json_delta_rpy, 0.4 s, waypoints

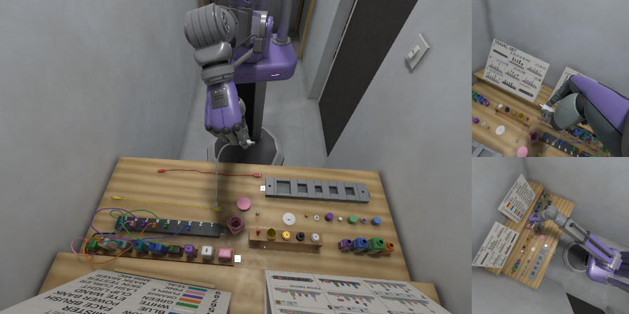R 716 -100 485, 6 32 -95, 98 -18 0, 0, tips 16 39 122, 16 61 122, 7 33 70, -8 29 64, -17 31 56. Base. Camera 1028 -141 891, -55 4 -83, 9 100 -2

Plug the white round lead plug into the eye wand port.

{"arm": {"position": {"x": -41.9, "y": -99.4, "z": -6.1}, "rotation": {"roll": -0.3, "pitch": 0.2, "yaw": -0.1}, "thumb": {"thumb_x": 1.9, "thumb_y": 19.5, "thumb_z": -9.2}, "index": {"index_x": 2.9, "index_y": -17.6, "index_z": -4.9}, "middle": {"middle_x": 0.0, "middle_y": 0.1, "middle_z": -0.4}, "ring": {"ring_x": -0.9, "ring_y": 0.5, "ring_z": -1.3}, "little": {"little_x": 0.9, "little_y": -0.5, "little_z": 1.5}}}
